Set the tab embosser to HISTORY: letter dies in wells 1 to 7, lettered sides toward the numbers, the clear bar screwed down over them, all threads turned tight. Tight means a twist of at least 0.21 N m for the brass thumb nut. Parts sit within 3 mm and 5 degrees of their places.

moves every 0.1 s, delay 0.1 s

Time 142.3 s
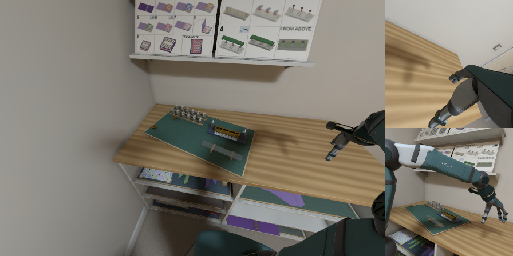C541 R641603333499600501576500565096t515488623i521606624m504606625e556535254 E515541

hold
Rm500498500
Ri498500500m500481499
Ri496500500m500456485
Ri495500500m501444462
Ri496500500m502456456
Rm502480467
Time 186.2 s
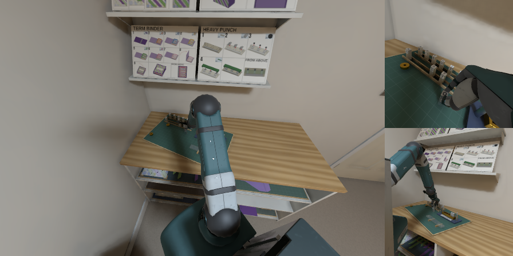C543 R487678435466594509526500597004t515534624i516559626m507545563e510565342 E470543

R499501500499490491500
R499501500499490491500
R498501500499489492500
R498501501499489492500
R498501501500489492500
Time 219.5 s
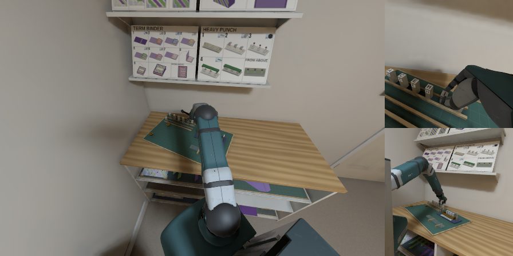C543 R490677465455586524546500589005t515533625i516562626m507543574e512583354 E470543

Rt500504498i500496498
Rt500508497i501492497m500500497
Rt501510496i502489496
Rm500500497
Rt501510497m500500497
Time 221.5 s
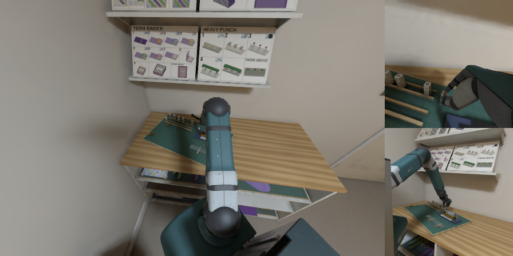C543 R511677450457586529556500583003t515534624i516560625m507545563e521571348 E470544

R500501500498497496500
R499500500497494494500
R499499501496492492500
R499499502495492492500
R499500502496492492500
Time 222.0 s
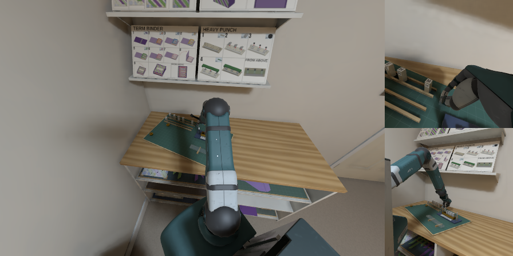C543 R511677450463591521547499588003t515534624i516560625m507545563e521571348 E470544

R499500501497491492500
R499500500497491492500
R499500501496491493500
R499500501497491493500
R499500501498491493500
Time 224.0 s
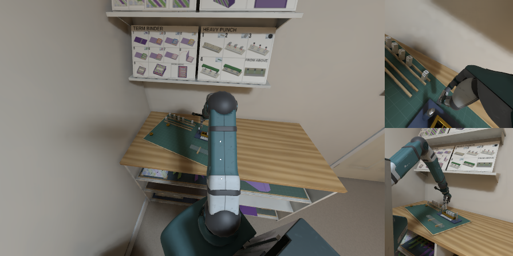C543 R519666437479598507530500595003t516534624i516560625m507545563e523560339 E470543

R518500471499508503500
R515501477499506502500
R510503485499504501500
R505505493
R502505497
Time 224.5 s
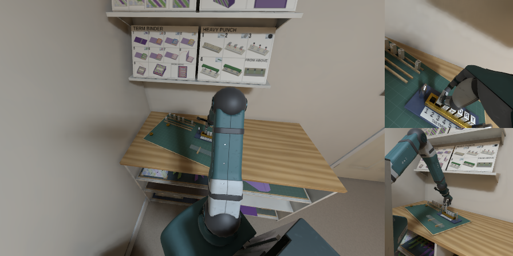C543 R526667425475597509541502591003t516534624i516560625m507545563e526553332 E470544

R501502499
hold
hold
R500502502501500500500
R499504502502500500500
R499505501
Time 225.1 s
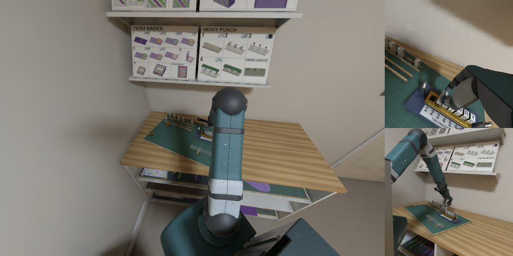C543 R526668425476597509541502591003t516534624i516560625m507545563e526554332 E470543

R500506500
R501508500
R501511501
R501511501
R501510500
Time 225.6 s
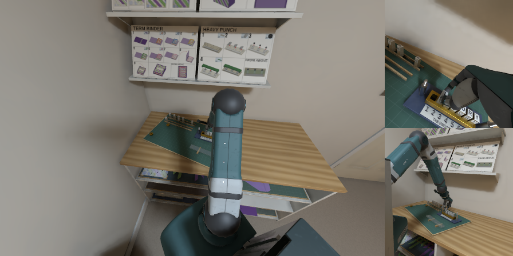C543 R526673425476596510541501591003t516534624i516560625m507545563e526556335 E470544

R501505500
hold
hold
Rt501508498i501493498
Rt500503499i500498499
Rt500499500i500501500
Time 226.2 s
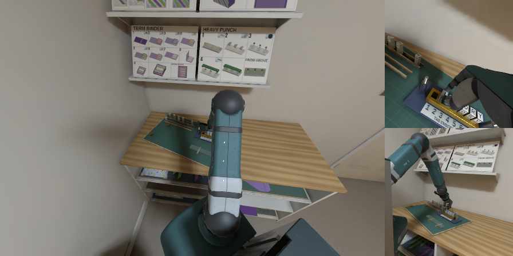C543 R527674425476596510541501591003t516534624i516560625m507545563e526557336 E470543

Rt500497500i500503500
Rt500496500i500503500
hold
Ri500501500m500500501
Rt500499500m500499505
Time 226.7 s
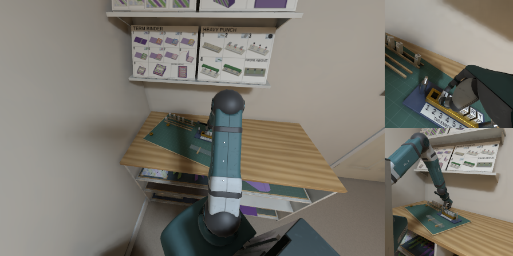C543 R527674426476596510541501591009t516530624i516564625m507545563e526557336 E470543

Ri499501500m500498507
R500498500t499499500m499499507
R500496500
Rm499501504
Rm500500502
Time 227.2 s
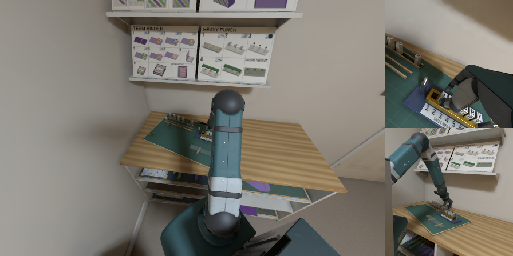C543 R527674425476596510541501591010t515529624i515565625m506543571e526557335 E470543

R500499500m500500502
Rm500500502
hold
hold
R501490500t500497500i500502500
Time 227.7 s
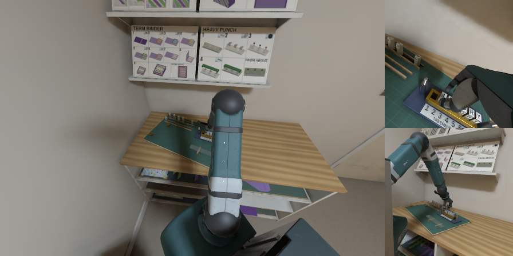C543 R527673425476596510541501591011t515529624i515565625m506543574e526556335 E470544

R499479501
R491474509501500502500
R480478519502500503500
R471487529503500505500
R464496535504500506500
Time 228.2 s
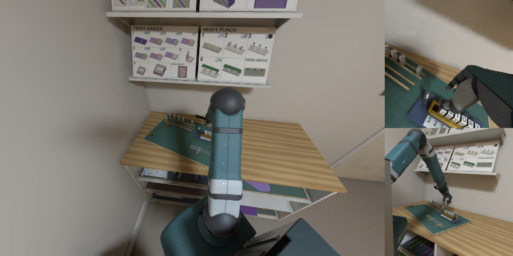C543 R521663431473595512541500591014t515526624i515567625m506543574e525554332 E470544

R461500538504501507500
R460501538504501507500
R460500538504501507500
R460500538504501507500
R461501537504502508500
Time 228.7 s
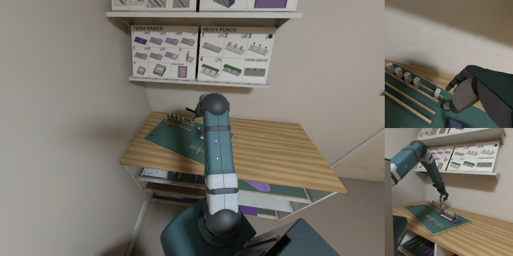C543 R501663451462591518542499591014t515526624i515567625m506543574e518563342 E470543

R463502535504502508500
R468504530504502506500
R475509524503501505500
R483515517502501504500
R490519510
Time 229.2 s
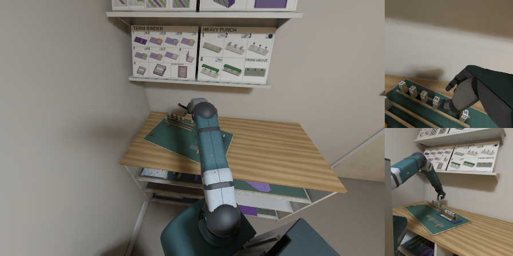C543 R483666468452585524544500590014t515526624i515567625m506543574e510580352 E470543

R496518505
R498513501
R500507500
hold
hold
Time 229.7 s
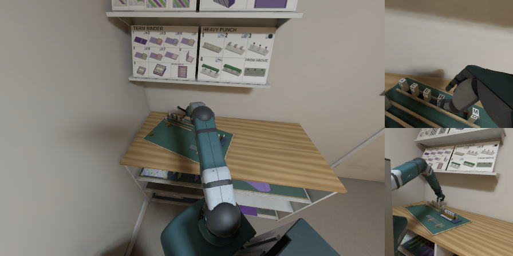C543 R482672469452584524545500589014t515526624i515567625m506543574e509584354 E470543

R500500500
R499501500
R497507501501500501500
R496512502t500505500i500496500
R495514502
R496511501500500501500t500505500i500495500
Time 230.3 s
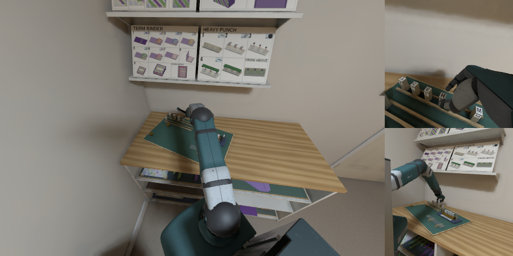C543 R481675470451584525545500589012t515528624i515566625m506543574e509586355 E470544

R498506500t500504500i500495500
R499502500t500504500i500495500
Rt500504500i501495500
Rt500501500i500498500
Rt500504498i501495498m500500499
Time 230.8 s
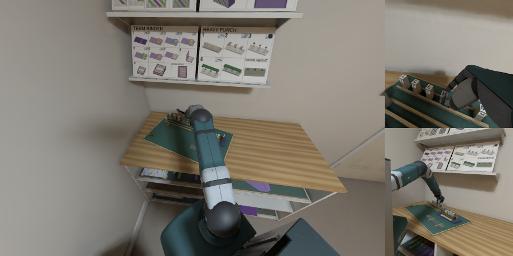C543 R480678470450583525545500589005t515532625i516561626m506543574e508589356 E470543

Rt501508497i501491497m500500497
Rt501510496i502490496
Rt501510497m500500497
R500498500m500500497
R500490500i501491497m500500497
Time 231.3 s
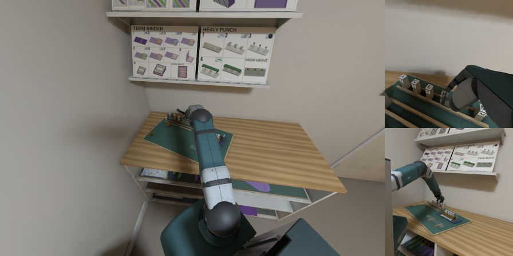C543 R480678470450583525545500589004t515533624i516559625m506544571e508589356 E470543

R501481500m500500497
R504471498
R509466494500501500500m500500497
R520470486500503500500
R532479479500504500500
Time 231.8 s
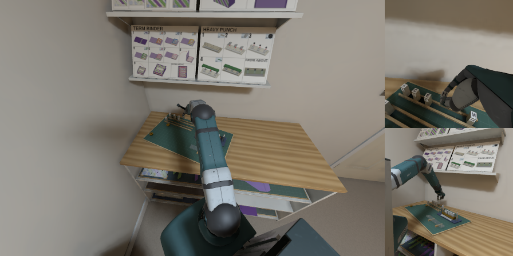C543 R484664467451583526547499588004t515533624i516559625m506544567e511577351 E470543

R540489475500505500500m500500497
R541497473500506500500
R541504473499506500500
R539509475499506500500m500501498
R531519481499505500500
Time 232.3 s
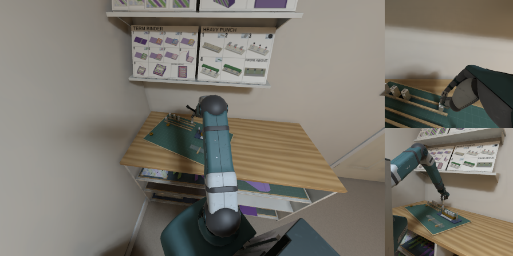C543 R503662455454583531555499584004t515533624i516559625m506544564e517566345 E470543

R522527487500503500500
R512530493500502500500
R506526497
R502519499
R501513500
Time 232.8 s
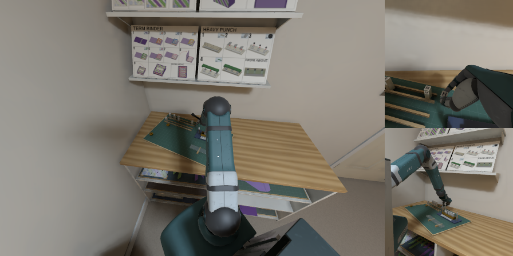C543 R511675450455583533559500581004t515533624i516559625m506545562e521569346 E470543

R500507500
R500503500499499499500
R500501500497497496500
R499500501496494493500
R499499501495492492500
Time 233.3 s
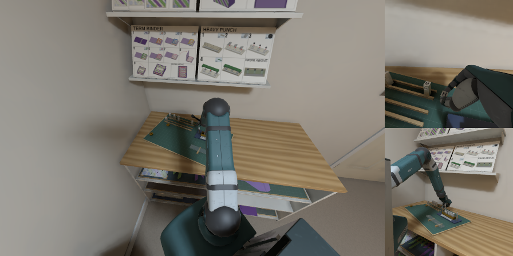C543 R511678450457585530556500583004t515533624i516559625m506545562e521571348 E470543

R499499501495492492500
R499499501495492492500
R499499502496491492500
R499500502496491492500
R499500501496491492500
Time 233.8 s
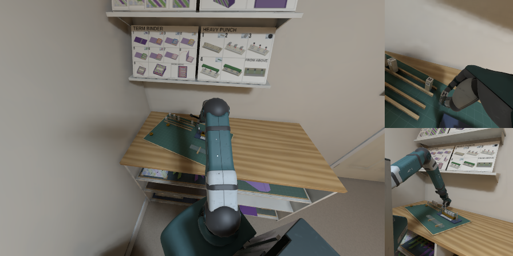C543 R511678450467593516542499591004t515533624i516559625m506545562e521571348 E470543

R499500501497491492500
R499500501497491492500
R499500501497490492500
R499500501498491493500
R499500500499494496500
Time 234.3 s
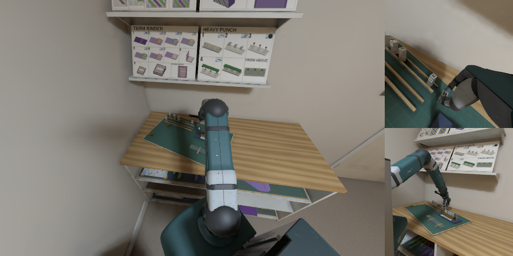C543 R511678450479597506526500597004t515533624i516559625m506545562e520573349 E470543

hold
hold
R501501500500500500500
R501499500
R500491499
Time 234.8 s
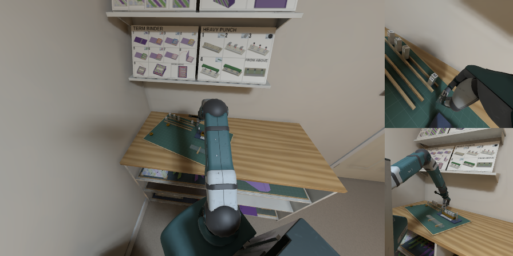C543 R511678450481598505523500597004t515533624i516559625m506545562e520573349 E470543

R501482498t502510497
R504473493501502501500
R507471485500504502500
R512477473500507504500
R516486465500509505500
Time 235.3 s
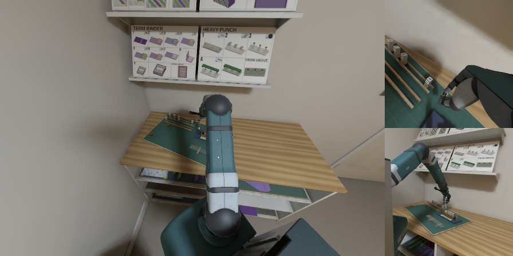C543 R514666444478597507528500596004t516533624i516559625m506545562e521562341 E470543

R517494463500509505500
R516499466500508504500
R513503473500506503500
R510505480499505502500
R506507489499503502500
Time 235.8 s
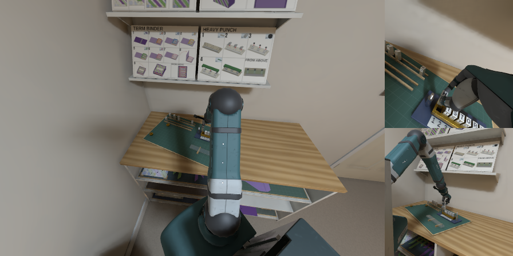C543 R520665429473596511540501592004t516533624i516559625m506545562e524554333 E470543

R503508495
R501506499
R500502500500500500500
hold
hold
R500502500501501500500
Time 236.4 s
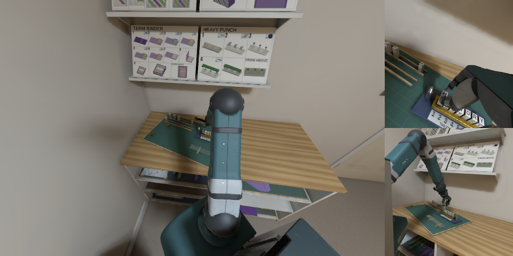C543 R521668427472595511542502591004t516533624i516559625m506545562e524554333 E470543

R500504500502501501500
R500505500
R500506501501500500500
R501509500
R502511500
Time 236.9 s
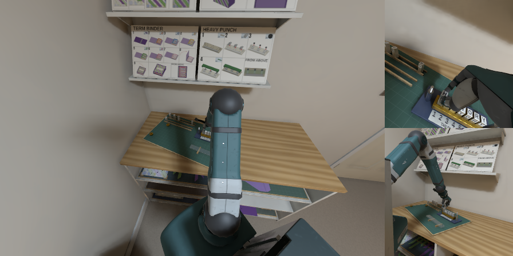C543 R521670427472595513543501590004t516533624i516559625m506545562e524555334 E470543

R502511500
R501509500
R501506500
hold
hold
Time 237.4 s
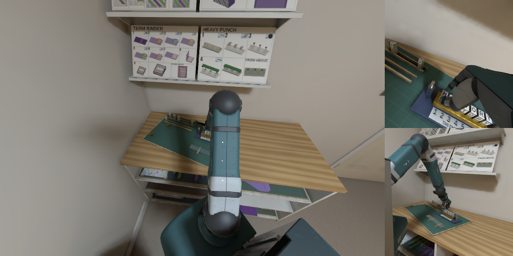C543 R522675427472595513543500590004t516533624i516559625m506545562e525558337 E470543

hold
hold
Rt500507498i501493498
Rt500502499i500498499
Rt500499500i500501500
Rt500497500i500503500
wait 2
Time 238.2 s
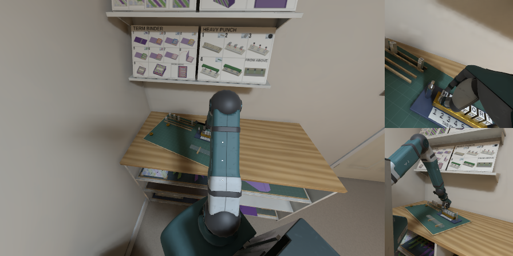C543 R522675427472595513543500590007t516531624i516561625m506545562e525558337 E470543

Ri500502500m500500502
R500498500t500499500m500497504
R500495500i500502500m500500506
Ri499502500m500498506
Rm500500507
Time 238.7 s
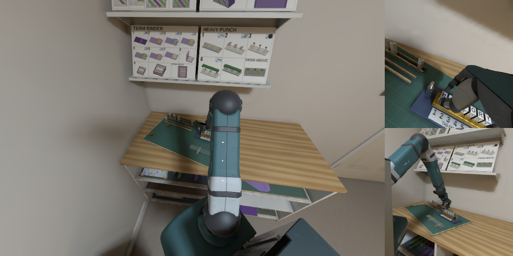C543 R522674427472595513543500590009t516530624i516564625m506543566e525557336 E470543

hold
Rt500499501m500501504
R500498500t500492501i500507500
R500490498500500500500t500486500i500513500
R500483494500499499500
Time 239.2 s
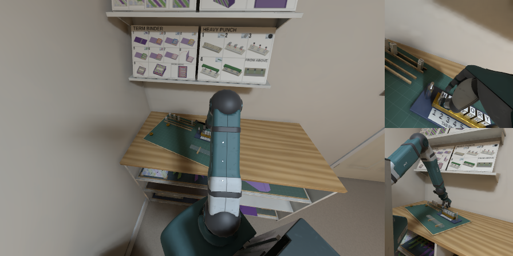C543 R522673427472595513543500590012t515528624i515567625m507543573e525557336 E470544

R500485479499496497500t500492500
R499493462498493494500
R498498451498491493500
R498500447498490492500
R498500447497490492500
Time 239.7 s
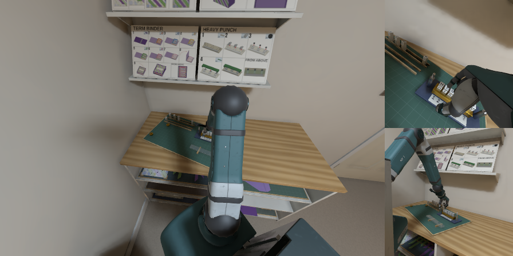C543 R522668410479597509533498594031t515515624i515579625m506544574e524547323 E470543

R498501450497490493500
R497504457497492494500
R498507466497493495500
R498513477498495497500
R499517486499497498500
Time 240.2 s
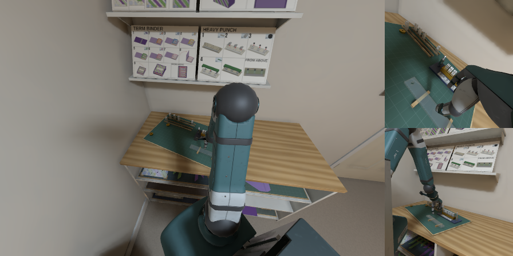C543 R522669389489599503520499598031t515515625i515579625m506544574e523542314 E470544

R499517493
R500513498
R500507500
R500502500
hold
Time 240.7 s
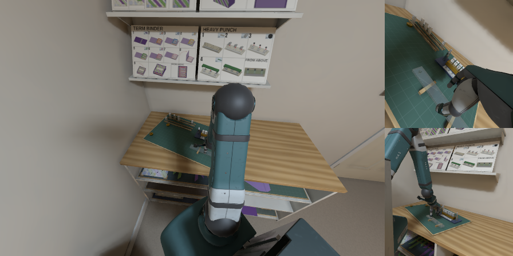C543 R522676385491600502517500599031t515515625i515579625m506544574e524544318 E470543

hold
R500506500
R500511500499500500500
R500514500
R500513500t500506500i500495500
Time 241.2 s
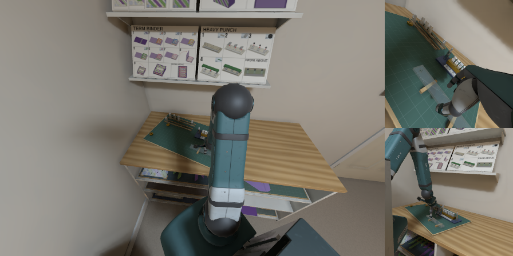C543 R521679385491600501517500599031t515515625i515579625m506544574e524546322 E470544

R500511500
R500508500t500506500
Rt500505500i500495500
R500501500t500504500i500495500
Rt500504500
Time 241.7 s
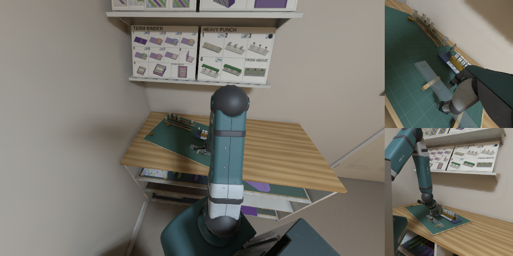C543 R521684385491600501517500599022t516521625i515574625m506544574e524549325 E470543

Rt500504500i500495500
Rt499505500i500500501
Rt500506499i501494499
Rt501513496i502486496m500500497
Rt502518494i503479493
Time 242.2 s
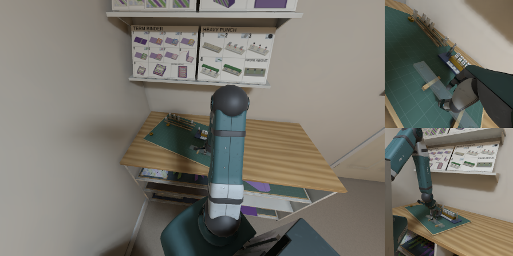C543 R521684385491600501517500599016t515526625i515570626m506544574e524549326 E470543

Rm500500497
Rt502520495i502481495m500500497
R500498501m500500497
R501490502i502482495m500500497
R502480505t502520494m500500497
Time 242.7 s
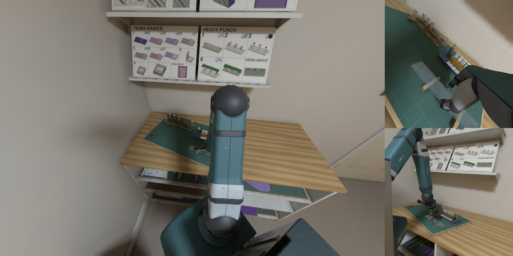C543 R521683385491600501517501599014t516527624i515567625m507544569e524548325 E470544

R507474517500501500500t501518495i503483495m500500497
R511472531500501499500
R515475542500501499500t503519494i502485495m500500497
R518478547500501498500
R519481547t506520493m500501498
